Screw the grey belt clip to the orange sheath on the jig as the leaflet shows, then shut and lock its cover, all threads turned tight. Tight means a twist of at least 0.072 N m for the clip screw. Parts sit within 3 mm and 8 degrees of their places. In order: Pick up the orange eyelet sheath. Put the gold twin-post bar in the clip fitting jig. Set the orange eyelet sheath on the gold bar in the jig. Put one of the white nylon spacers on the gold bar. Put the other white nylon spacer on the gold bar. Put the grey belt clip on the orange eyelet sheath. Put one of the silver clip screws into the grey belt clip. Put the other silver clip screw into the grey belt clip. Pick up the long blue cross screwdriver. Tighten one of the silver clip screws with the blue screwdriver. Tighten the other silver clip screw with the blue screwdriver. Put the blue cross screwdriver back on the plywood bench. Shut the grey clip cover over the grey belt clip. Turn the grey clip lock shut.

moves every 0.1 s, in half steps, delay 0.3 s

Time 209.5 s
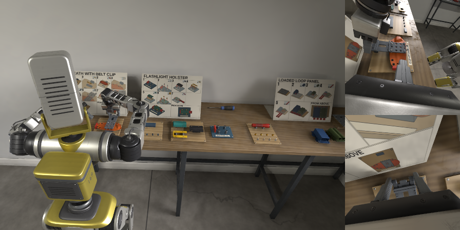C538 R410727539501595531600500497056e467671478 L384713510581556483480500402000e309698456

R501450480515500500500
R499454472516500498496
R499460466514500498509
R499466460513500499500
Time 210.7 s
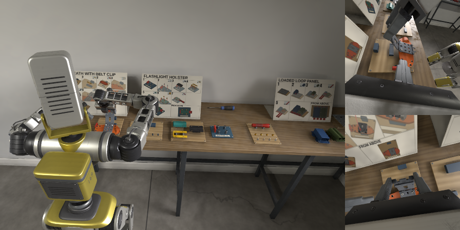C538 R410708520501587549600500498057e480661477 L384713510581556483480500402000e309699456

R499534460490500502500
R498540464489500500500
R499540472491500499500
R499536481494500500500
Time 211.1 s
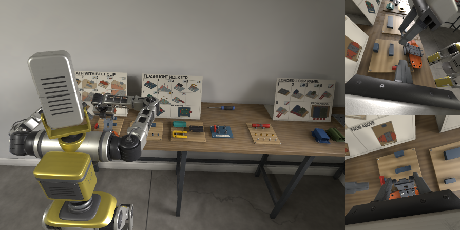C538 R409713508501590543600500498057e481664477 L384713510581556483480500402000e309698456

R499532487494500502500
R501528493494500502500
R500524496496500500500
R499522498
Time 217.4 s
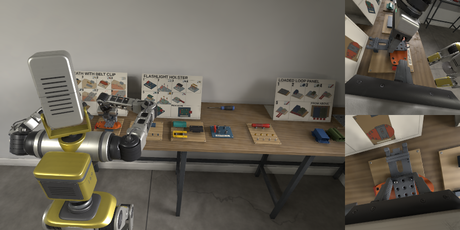C538 R410724519500595531600500500056e477670477 L384713510581556483480500402000e309698456

R500508500
R497506499
R499506498
R499506498500500500500 L500500500
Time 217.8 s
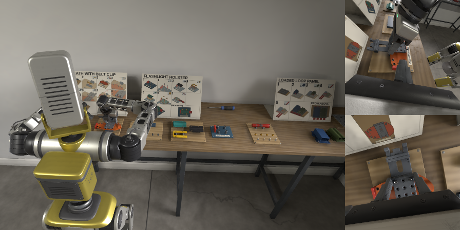C538 R410727519500594533600500500056e478671477 L384713510581556483480500402000e309698456

hold
hold
R500502500
R500498500
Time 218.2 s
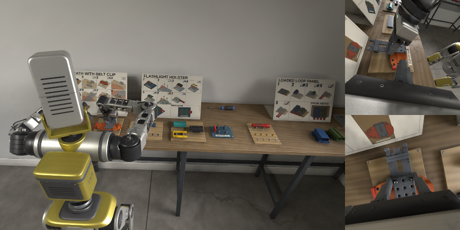C538 R410727519500594534600500499056e478671477 L385713510581556483480500402000e309698456

R500496500
R500498500500502500500
R500502500
R500508500
hold
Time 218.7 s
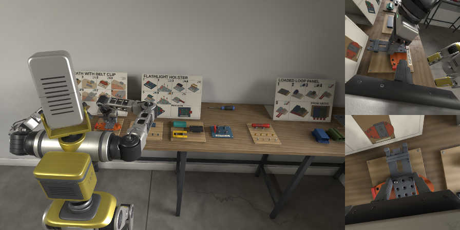C538 R410726519501594533600500499056e477671477 L384713510581556483480500402000e309698456

hold
R500504500
R500502500
hold
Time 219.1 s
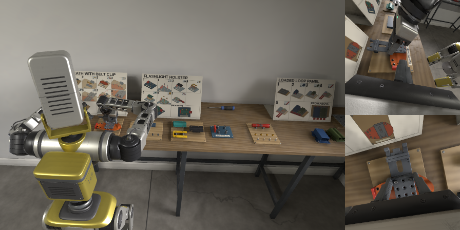C538 R410727519500594534600500499056e478671477 L384713510581556483480500402000e309698456

hold
R501502502
hold
hold
R499502503
hold
R500504500
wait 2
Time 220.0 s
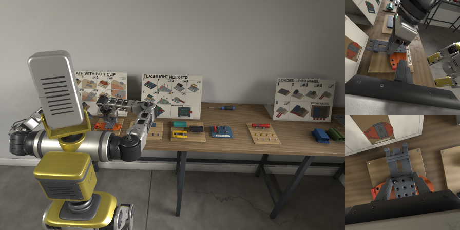C538 R410727519501594533600500499056e477671477 L384713510581556483480500402000e309698456

R500500500
R500500500499500498513
hold
hold
hold
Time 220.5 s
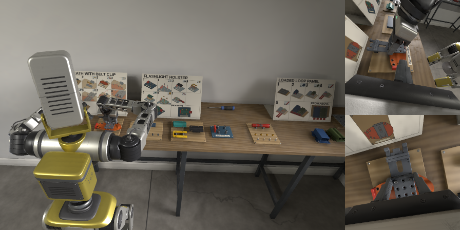C538 R410727519500594534600500498057e477671477 L384713510581556483480500402000e309698456

R500498500
R500490500
R500480500 L503502501
R500468506 L512506502500496496500
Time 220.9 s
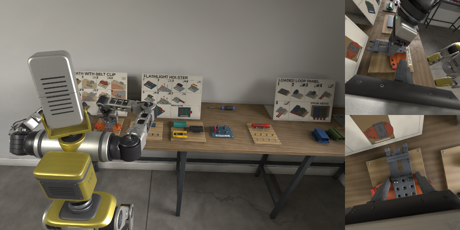C538 R410727519501594533600499498069e477671477 L384713510581556483480500402000e309698456

R499464518 L523510504499494492500
R499470539 L535516507499490487500
R501480562498500501500 L544520508499488487500
R502490573 L547524509498486486500
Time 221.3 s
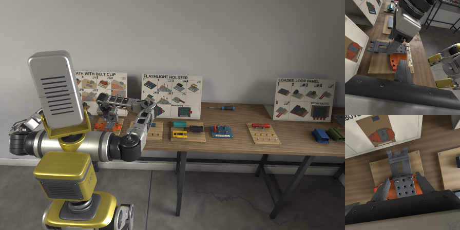C538 R410721521501594533600500499069e477668477 L387714510583554485482500402000e310700456

R500496569498500501500 L544522508498486486500
R500500554497500499500 L533524506498490490500
R501500534 L521524504500494494500
R500500517 L510526503500496496500
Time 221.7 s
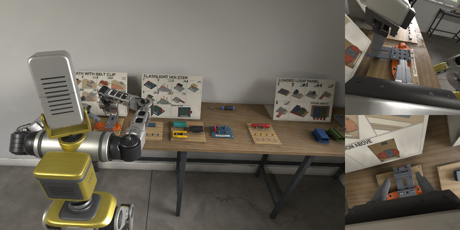C538 R410718533501595532600500498069e472667478 L395718512589546492490500400000e312704454

L503522501
L500516500
L500512500
L500512500
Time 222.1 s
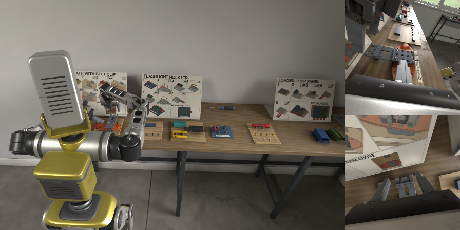C538 R410718539501595531600499498069e466667478 L399723513591541495495500400000e315709452

L500510500
hold
L500504500
hold
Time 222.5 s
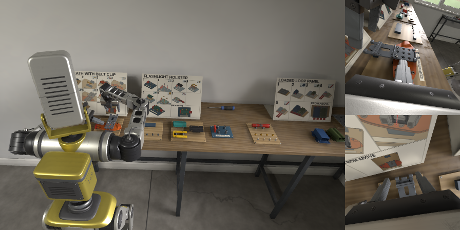C538 R410718539501595531600499498069e467667478 L399726513591541495495501400000e315710452

hold
R501510502
R501522502
R501532502
R501536502499500503500
R500530500
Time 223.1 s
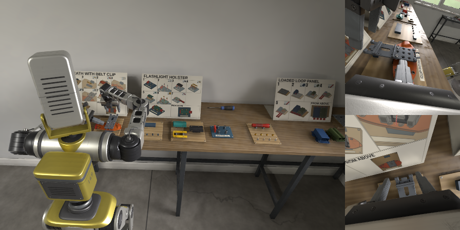C538 R410720539501595531600499498069e467667478 L399726513591541495495501400000e315710452

R502522499
R500512500
hold
hold
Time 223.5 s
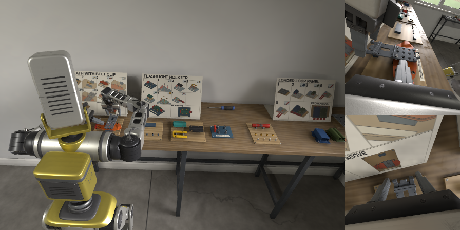C538 R410727539500595531600500498069e467671478 L399726513591541495495501400000e315710452

R500500500500500500497
R500500500500500500496
hold
R500500500500500500497
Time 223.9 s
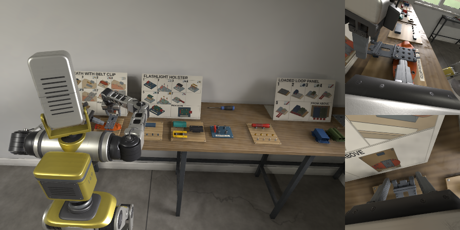C538 R410727539500595531600500498066e467672478 L399726513591541495495501400000e315710452

hold
R501500502500500500497
hold
R500500500500500500497
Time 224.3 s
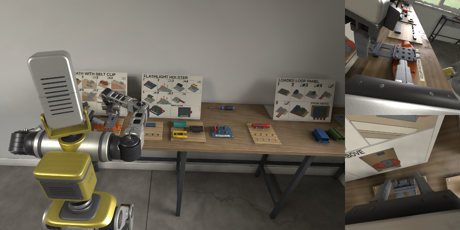C538 R410727539500595531600500498062e467672478 L399726513591541495495501400000e315710452

hold
hold
hold
hold
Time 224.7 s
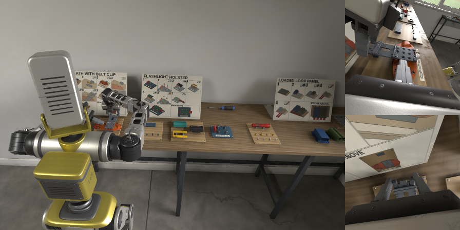C538 R410727539500595531600500498057e467672478 L399726513591541495495501400000e315710452

R499490498504500498500
R498478496508500499500
R497466493510500498500
R498462490511500500500
R498460484513500499500
R500460478513500499500
R498464475513500499500e523476497
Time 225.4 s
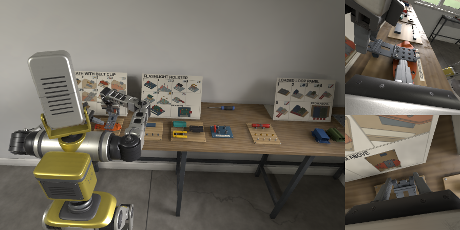C538 R410722539501593537600499498057e470668478 L399726513591541495495500400000e315710452

R498468475513500499500e518474497
R498476475511500500500
R500482478506500500500
R499490487504500500500
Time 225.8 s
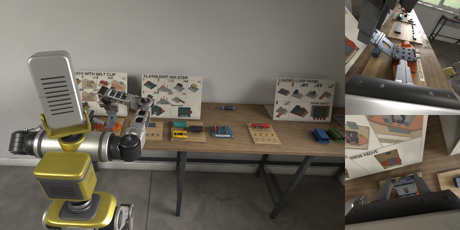C538 R410715535501589545600500498057e474665478 L399726513591541495495500400000e315710452

hold
hold
hold
R500494489
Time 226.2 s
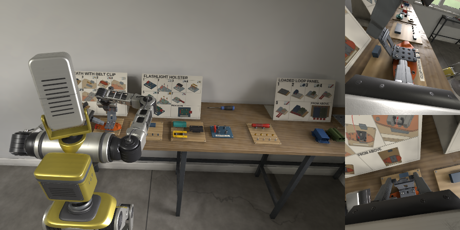C538 R410711530501586551600500498057e477662477 L399726513591541495495501400000e315711452

R499490477
R498488464
R499490455497500499500
R499496449496500500500
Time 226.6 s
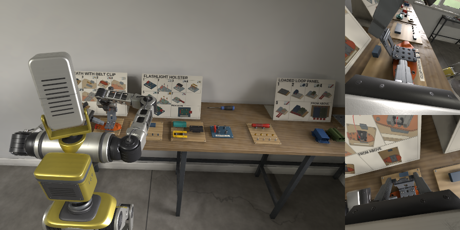C538 R410710528501586551600500498057e478661477 L399726513591541495495501400000e315711452

R499502449494500500500
R497510450491500499500
R498518451491500499500
R496526454489500500500
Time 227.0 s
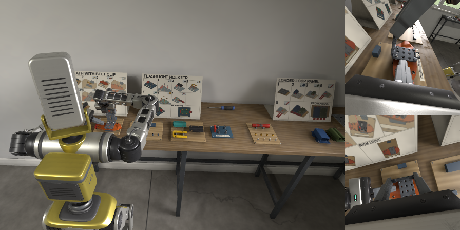C538 R410708519501587549600500498057e479660476 L399726513591541495495501400000e315711452

R498532458489500500500
R498538464489500500500
R499540470491500499500
R498538479493500499500
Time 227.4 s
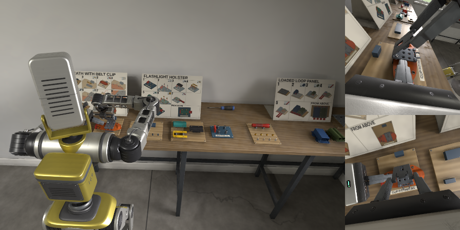C538 R409713508501590543600500498057e481663476 L399726513591541495495501400000e315711452

R498534486494500500500
R498530490494500500500
R498526494
R498522496496500500500
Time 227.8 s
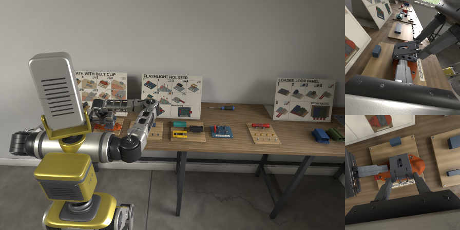C538 R409721503501593538600499498057e480667477 L399726513591541495495501400000e315711452

R497518499
R498516501
R498518501498498501500
R498516501
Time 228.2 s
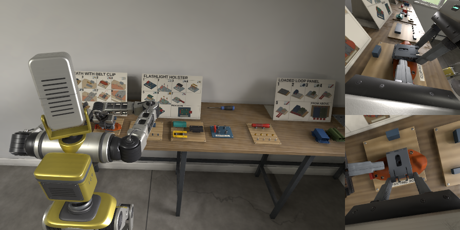C538 R409725502501594535600499497057e480669477 L399726513591541495495501400000e315711452

hold
hold
hold
R498502501498500501500
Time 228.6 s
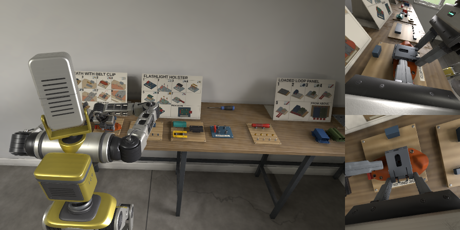C538 R409727502501594535600500498057e480670477 L399726513591541496495501400000e315711452

hold
hold
R498502501500500500513
hold
R500502500
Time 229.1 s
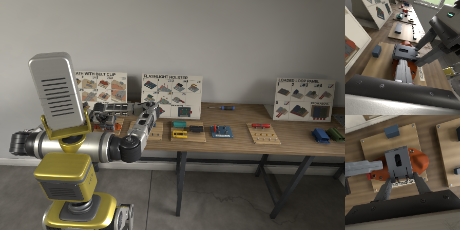C538 R409727502501594535600499498057e480670477 L399726513591541496495501400000e315711452

hold
R501498502
R501488502
R499476498 L500502500
